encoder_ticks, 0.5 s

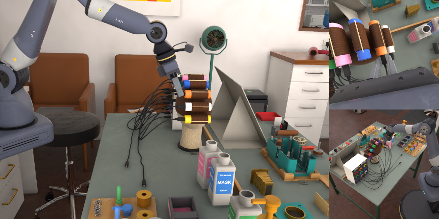R joints 52 38 72 2 47 -5, 433 -465 257, 26 -29 -92, -74 -68 1, 19. Torso joints 524. Base. Camera -439 -1042 545, 76 56 -32, 60 -80 4
2637,2481,2862,2070,2585,1986,19,524,0,0,2048

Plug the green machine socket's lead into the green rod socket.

2621,2402,2938,2000,2591,2155,19,524,0,0,2048
